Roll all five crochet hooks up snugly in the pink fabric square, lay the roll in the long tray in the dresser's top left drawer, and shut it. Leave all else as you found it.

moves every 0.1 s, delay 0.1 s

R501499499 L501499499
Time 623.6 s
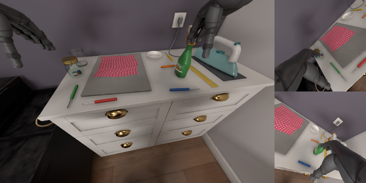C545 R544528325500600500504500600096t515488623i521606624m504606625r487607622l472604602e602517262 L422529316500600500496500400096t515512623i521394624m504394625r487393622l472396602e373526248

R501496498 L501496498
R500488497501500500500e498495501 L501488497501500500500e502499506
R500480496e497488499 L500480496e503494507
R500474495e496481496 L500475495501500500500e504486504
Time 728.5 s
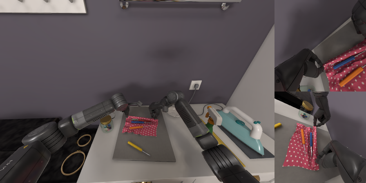C530 R525619365500600500416500554000t514538625i517551625m507545563r490543556l478542551e576603290 L478619368500600500498500400000t516460623i516445624m507455563r490457556l478458551e412583301

R503492517 L499495517
R504494523 L499498522
R505499524t502514495 L500504522
R505503523 L499508521
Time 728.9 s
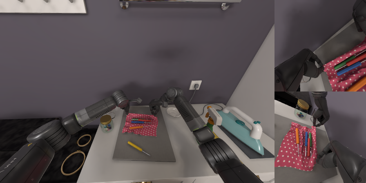C530 R526617373500600500416500554000t514538625i517551625m507545563r490543556l478542551e573598294 L478619375500600499498499400000t516460623i516445624m507455563r490457556l478458551e415582302

R506506522 L499512519
R505509521 L498514515
R505511520 L498514512
R505512515 L497513509
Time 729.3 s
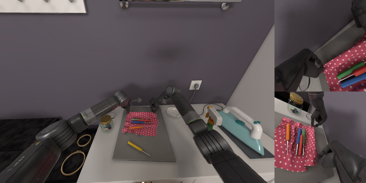C530 R527621382500600500416500554000t515540624i517549625m507545563r490543556l478542551e567591298 L478624383500600499498499400000t516460623i516445624m507455563r490457556l478458551e420583304

R502511511 L501511505
R502511509 L501506501
R501509507 L500501499
R500506503t502511496i502491496
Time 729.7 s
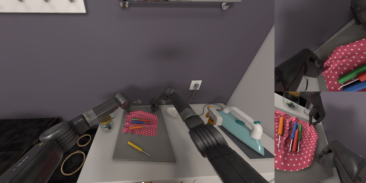C530 R529626388500600500416500554000t514540624i517549625m507545563r490543556l478542551e562585301 L478628385500600500498500400000t516460623i516445624m507455563r490457556l478458551e422585304

Rr500500501
Rt502509497i501493497m500500499r500501499
Rt501503499i500497499m500500501r500500501l500500501
Rm500499503r500499502l501499502
Rm500499504r500499503l501499503 Lt500497499i500503499m500500502r500501502l500501501
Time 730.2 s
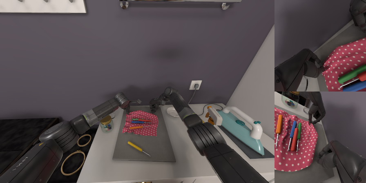C530 R529627388500600500416500554000t515540624i517551625m507545563r490543556l478542551e561584301 L478628385500600500498500400000t516460623i516445624m507455563r490457556l478458551e422585304

Rr500499503 Lt499507501i499494501m500501504r500502505l501501503
Rm500500502 Lt500514501i499487501m500503508r500504507l501502507
Rl500500501 Lt500515501i499487501m499501508r500502507l500501504
Rm500500501 Lm499500506
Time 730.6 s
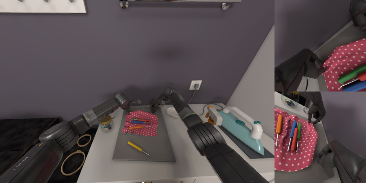C530 R529627388500600500416500554000t515540624i517551625m507544567r490542560l479541554e561584301 L478628385500600500498500400003t515466624i516440625m507457568r490459560l479460554e422585304

Lt500504500r500499503l500500502
Rt500503499 Lm500500502r500500502
Ri500497499
Ll500500501
hold
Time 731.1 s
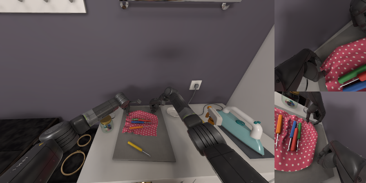C530 R529627388500600500416500554000t514540624i517551625m507544568r490542560l478541554e561584301 L478628385500600500498500400016t515475624i515431625m506457574r490460566l478460558e422585304

L500496499
Ri501497499 L500493499l501501501
L500486499
L501480496
L504475485500504500500
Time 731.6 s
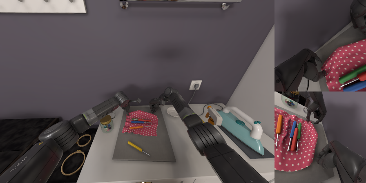C530 R529627388500600500416500554000t514540624i518551625m507544568r490542560l478541554e561584301 L478626385500600500498500400016t515475624i515431625m506457574r490460566l479461560e422584304

L507474473500508500500
L510479460499511500500e480495495
L512485451499512501500e479498494
L513491448499511501500e482502493
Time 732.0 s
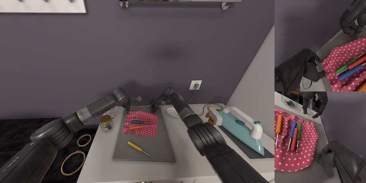C530 R529627388500600500416500554000t514540624i518551625m507544568r490542560l478541554e561584301 L481616375500600500488500401016t515475624i515431625m506457574r490460566l479461560e416582303

L513495447498510500500e486504493
L514497446498510500500e488504493
L514500446499510500500e491505495
L514501446499510500500
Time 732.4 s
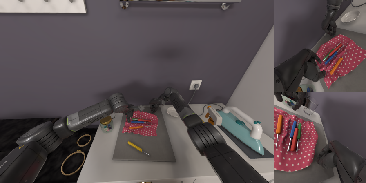C530 R529627389500600500416500554000t514540624i518551625m507544568r490542560l478541554e561584302 L486613353499600499473499404016t515475624i515431625m506457574r490460566l479461560e408583300

L513503447498510500500
L514505447498511501500
L513508450499512501500
L511511460499511500500
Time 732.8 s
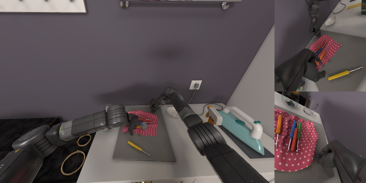C530 R529627388500600500416500554000t514540624i518551625m507544568r490542560l478541554e561584302 L492614330498600498459498409016t515475624i515431625m506457574r490460566l479461560e406585298

L507512473499508500500
L503508486499504500500
hold
hold
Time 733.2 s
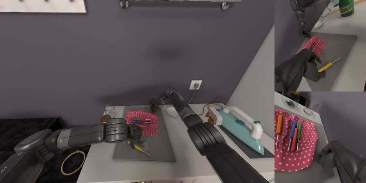C530 R529627388500600500416500554000t514540624i518551625m507544568r490542560l478541554e561584302 L495619318498600498448497415016t515475624i515431625m506457574r490460566l479461560e406589297

hold
L501509502
L502518503499501500500e499507496
L502519503e499506496
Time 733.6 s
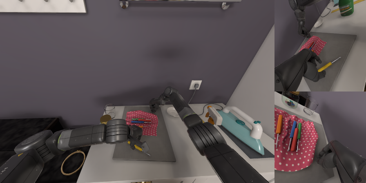C530 R528627388500600500416500554000t514540624i518551625m507544568r490542560l478541554e561584302 L495622319498600497448496415016t515475624i515431625m506457574r490460566l479461560e406590296

L501513501
L500511500
L500509499
L500505499
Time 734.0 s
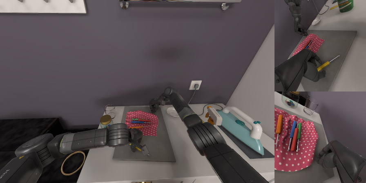C530 R529627389500600500416500554000t514540624i518551625m507544568r490542560l478541554e561584302 L495628320498600496447496415016t515475624i515431625m506457574r490460566l479461560e406593295

hold
hold
Lt500498500i500501500
Lt500496500i500503500
Lt500496500
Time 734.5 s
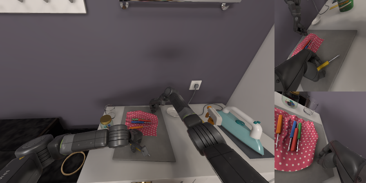C530 R529627389500600500416500554000t514540624i518551625m507544568r490542560l478541554e561584302 L496629320498600497447496415016t515475624i515432625m506457574r490460566l479461560e405594294

Lt500496500i500503500
Lt500496500i500504500
hold
Lt499497500i500504500
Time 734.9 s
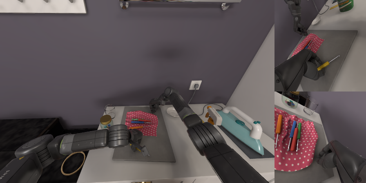C530 R528627389500600500416500554000t514540624i518551625m507544568r490542560l478541554e561584302 L496629320498600497447496415009t516469624i515434625m506457574r490460566l479461560e405594294

Lt499497500i500505500
Lt499496500i500505500
Lt500496500i500506500
Lt500496500i500506500
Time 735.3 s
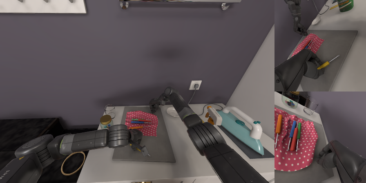C530 R528627389500600500416500554000t514540624i518551625m507544568r490542560l478541554e561584302 L496629320498600497447496415003t515465624i515438626m506457574r490460566l479461560e405594294

Lt500498500i501507500
Lt501497499i501506498
Lt501491497i502510496m500500497r500500497l500500498
Lt501486495i502513494
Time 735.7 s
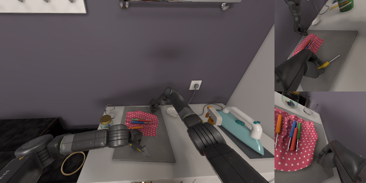C530 R529627389500600500416500554000t514540624i518551625m507544568r490542560l478541554e561584302 L496629320498600497447496415001t515465625i516441626m506457574r490460566l479461560e405594294

Li502512495m500500497r500500497l501500497
Li502513496m500500497r500500497
Lt502487496m500500497r500500497l501499497
Lm500500497r500500497
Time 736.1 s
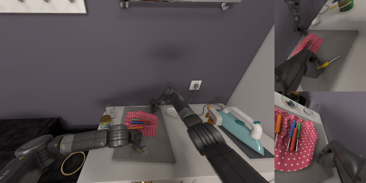C530 R529627389500600500416500554000t514540624i518551625m507544568r490542560l478541554e561584302 L495629320498600497447496415000t515463624i516442625m506456570r491460562l480461556e405594294

hold
L500498499m500500497r500500497l500500498
L500489499
L501478502500499500500
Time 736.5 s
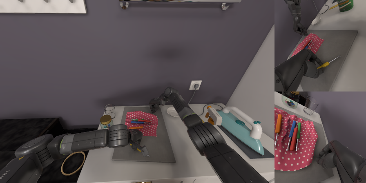C530 R529627389500600500416500554000t514540624i518551625m507544568r490542560l478541554e561584302 L495629320498600496447496415000t515463624i516442626m506456567r491460559l479460554e405593294

L502471513498495500500m500500497r499499499l500499499
L502470525496491502500
L503476537494489502500
L503484546494488502500m500499499r500499499l500499499
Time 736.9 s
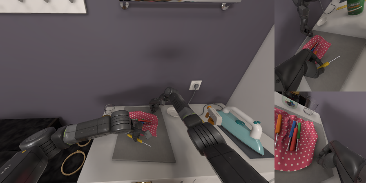C530 R529627389500600500416500554000t514540624i518551625m507544568r490542560l478541554e561584302 L496617327497600492455492411000t515463624i516442626m506456564r490460558l479459552e409588299

L503490551494488502500e523484514
L503494551494488502500
L503498551495488502500r500498499
L502502551495489502500
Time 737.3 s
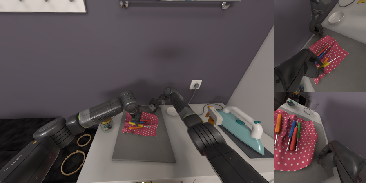C530 R528627388500600500416500554000t514540624i518551625m507544568r490542560l478541554e561584301 L497614348497598481472481406000t515463624i516442626m507455563r490459557l478458551e419581304

L502507551495488502500
L502511549495487502500
L502517540495488502500
L501522528497490502500
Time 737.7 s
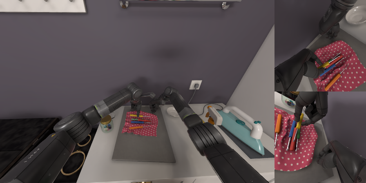C530 R528627388500600500416500554000t514540624i518551625m507544568r490542560l478541554e561584301 L498617369498596471490471405000t515463624i516442626m507455563r490457556l478458551e435577308

L501521515499495501500
L500517504
L498510499
L498503499
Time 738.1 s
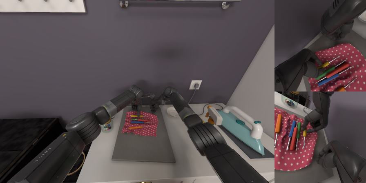C530 R528627388500600500416500554000t514540624i518551625m507544568r490542560l478541554e561584301 L499626375499595468496468405000t515463624i516442626m507455563r490457556l478458551e445577308

L499499499501499500500
L500499499
hold
Lt502490497i502510497
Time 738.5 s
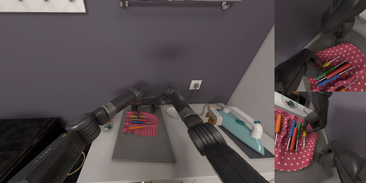C530 R528627388500600500416500554000t514540624i518551625m507544568r490542560l478541554e561584301 L499626375499595469497469405000t515463624i516442626m507455563r490457556l478458551e445578308

L499500499t501497499i501503499
L499500500t500501500i500499500
L500500501t500501500
L500499502t500502500i499499500
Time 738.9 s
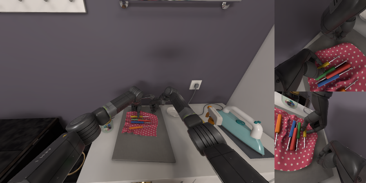C530 R528627388500600500416500554000t514540624i518551625m507544568r490542560l478541554e561584301 L498627376499595469497469405002t515465624i516440626m507455563r490457556l478458551e445578308

L500496501t500502500i499498500
L500492501t500506500i499495499m500500502r500501501l500501501
L500483499m500500504r500503503l500501504
L499477495501500500500m500501504r500502506l500501503e495488502
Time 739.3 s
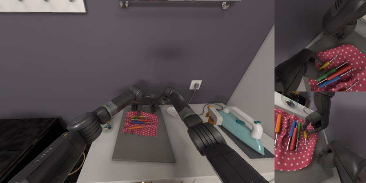C530 R528627388500600500416500554000t514540624i518551625m507544568r490542560l478541554e561584301 L499625377499595469497469405008t515469624i515437626m507455564r490458557l478459552e447577308

L497479484505498500500i500499500m500503505r500501504l501501506
L495485472508495501500m500501505r500500503
L494490464509494501500m500501504r500500502l501501504
L494496457510494500500r500500502
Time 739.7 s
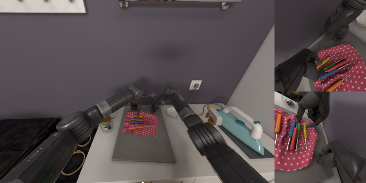C530 R528627388500600500416500554000t514540624i518551625m507544568r490542560l478541554e561584301 L498617369500597478502478403010t515471624i515435625m507457571r490460562l479460558e437576308

L494503452511493500500m500500502r500500502
L495509459510494501500r500500502
L497511473507496501500r500500502e488510495
L499508487503497500500m499499501e495504498
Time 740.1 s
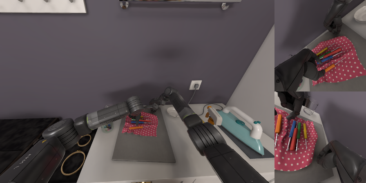C530 R529627388500600500416500554000t514540624i518551625m507544568r490542560l478541554e561584302 L496619353500600493510493401010t515471624i515435625m507458573r490460565l479461559e425583305

L500503495501499500500
Lm500499501
hold
L500499499
L500505500
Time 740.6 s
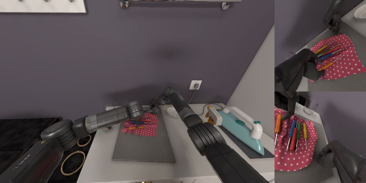C530 R528627388500600500416500554000t514540624i518551625m507544568r490542560l478541554e561584301 L495621351500600495512495401011t515471624i515435625m506457574r490460566l479461559e423584304

L500512500
L500513499
L500510499
L499508499
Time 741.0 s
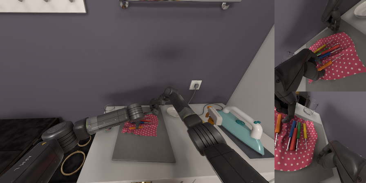C530 R528627388500600500416500554000t514540624i518551625m507544568r490542560l478541554e561584301 L495625351500600495512495401011t515471624i515435625m507457574r490460566l479461559e423586304

L500506499
L500503499
hold
hold
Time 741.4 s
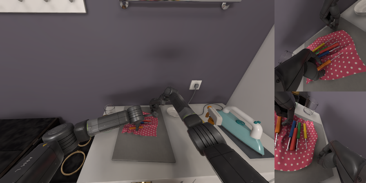C530 R528627388500600500416500554000t514540624i518551625m507544568r490542560l478541554e561584302 L495628351500600495512495401011t515471624i515435625m507457574r490460566l479461559e423587303

Lt500497500i500503500
Lt500495500i500505500
Li500505500
Lt500496500i500505500
Lt500496500i500505500
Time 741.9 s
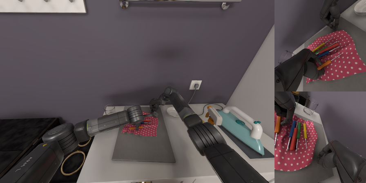C530 R529627388500600500416500554000t514540624i518551625m507544568r490542560l478541554e561584302 L495628351500600495512495401006t515468624i515438626m507456574r490460566l479461559e423587303

Lt500496500i501506500
Li501505499
Lt501491497i502511496m500500498r500500499l500500499
Lt502485495i503515494m500500497r500500497l500500497
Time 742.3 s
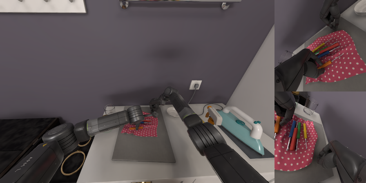C530 R528627388500600500416500554000t514540624i518551625m507544568r490542560l478541554e561584302 L495628351500600495512495401001t515465625i516441626m507456574r490460566l479461559e423587303

Lt502484495i503515495m500500497
Li502515495m500500497r500500497l501500497
Lm500500497r500500497l501499497
Lm500500497
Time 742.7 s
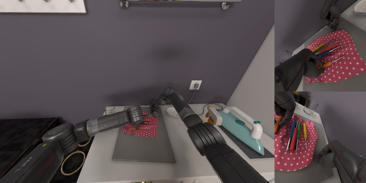C530 R528627388500600500416500554000t514540624i518551625m507544568r490542560l478541554e561584302 L495628351500600495512495401000t515464624i517442626m507456570r491460562l479461556e423587303

Lm500500497r500500497l500500498
Lm500500497l500500498
L500497499m500500497r499499497l500500498
L500494499
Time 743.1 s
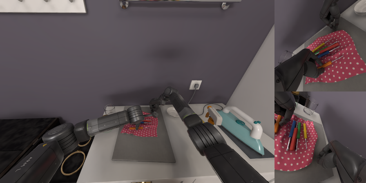C530 R528627388500600500416500554000t514540624i518551625m507544568r490542560l478541554e561584302 L495628351500600495512495401000t515464625i516443626m507456566r491460559l479460553e423587303

L500490500m500499498l500499499
L500488501
L500486503m500499498r500499499l500499499
L500485503
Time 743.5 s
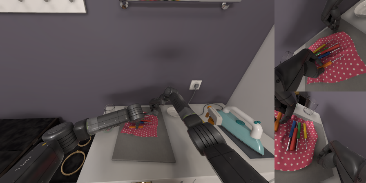C530 R528627388500600500416500554000t514540624i518551625m507544568r490542560l478541554e561584302 L495625351501600495512495401000t515464625i516443626m507455564r490459557l479459552e423586304

L500490502
Lr500498499l500499500
hold
hold
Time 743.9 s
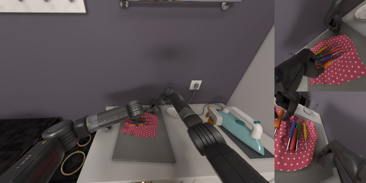C530 R528627388500600500416500554000t514540624i518551625m507544568r490542560l478541554e561584302 L495621352500600495512495401000t515464625i516443626m507455563r490458556l478458551e424584304

L500492509498500500500
L500486520496500500500
L500488533495500499500
L501496540495501499500e520487506
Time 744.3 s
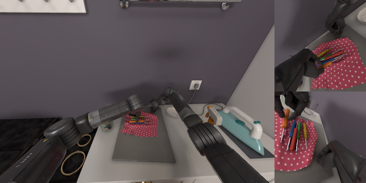C530 R529627388500600500416500554000t514540624i518551625m507544568r490542560l478541554e561584302 L496618359501600491512491401000t515464625i516443626m507455563r490457556l478458551e426582306

L500505536496501499500e521491505
L500512527497501500500e518498502
L500516514e512504500
Rt501502498 L500514504500500500500
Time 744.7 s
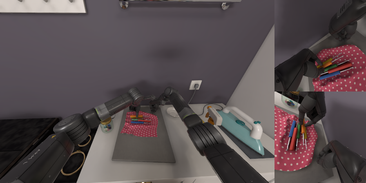C530 R528627388500600500416500554000t514540624i518551625m507544568r490542560l478541554e561584301 L496621372501599484510484402000t515464625i516443626m507455563r490457556l478458551e434578307

L499508499
hold
hold
hold
Rt500501500i500500499m500500501r500500501l501500501 L500499500t501493498i501508498
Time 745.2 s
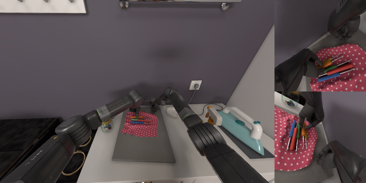C530 R529627388500600500416500554000t515539623i518551625m507544568r490542560l478541554e561584301 L496625373501599484511484402000t515464625i516443626m507455563r490457556l478458551e435580307

Rt500493501i499509502m500500503r500500502l501499502 Lt499500500i500501500
Rt500484501i498520501m500500505r500500503l501498503 L500499501t500501500i500499500
Rt500482500i498521500m500500505l500498503 L500498501t500502500i500499500
Rt500488500r500500502l500500502 L500494501i500498499
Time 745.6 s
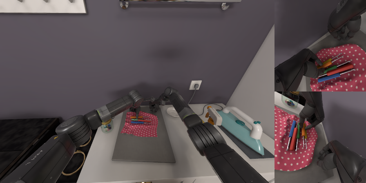C530 R528627388500600500416500554005t515532624i517560627m507544571r490542562l479539556e561584301 L496625374501599484511484402003t514465625i516441627m507455563r490457556l478458551e436580307

Rr500500502l500500502 L500490502500501500500t501502499i500498499
Ri499501500 L499485503501506499500t500507499i499492499m500501504r500502504l501502502
R500497498r500499501l500500501 L499484504502512499500t500512500i499488500r500501504l500501503
R499490498r500499501 L496487505502515499500m500501508r500502507l501502505
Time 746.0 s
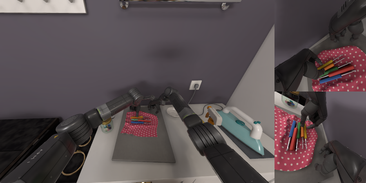C530 R528627388500600500416500554023t514520624i515574626m507544574r490541565l479539559e561584301 L496621375501599485507484401007t515468624i516438626m507455564r490458557l478459552e435579307

R498484497t501501500 L494492504502517499500t501506500m500500505l500501504
R493485494500497500500i500499500 L492496504502518498500m499500506r500501505
R488490491500494500500 L491499504502518498500m499501503r500500502l500500502
R485493490500493500500 L491500505502517498500m500500502r500500502
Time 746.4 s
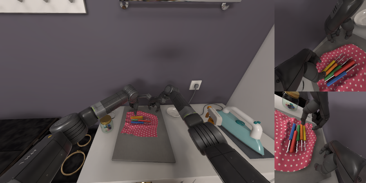C530 R527623388500600500415500553023t515521624i515573626m507544574r490540566l478539560e561583302 L494618377499599487482487402021t515478624i515428626m507456571r490460564l478460557e431578307

R485496490500493500500 L491500504502517499500m500500502l500500502
R487497490500493500500 L491499504503518499500
R489497491500494500500 L491499505503518498500m500500501l501500501
R494497495 L491499504502517498500
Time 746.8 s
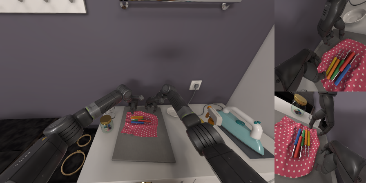C530 R521621384500600500410500544022t515521624i515573626m507544574r490540566l478539560e560584301 L490618380498600491457491410022t515478624i515427626m506457574r490460566l478460559e426579306

L492500504502517499500e497498500
L492500504502518499500
L492499504502518499500
L493499504502518499500
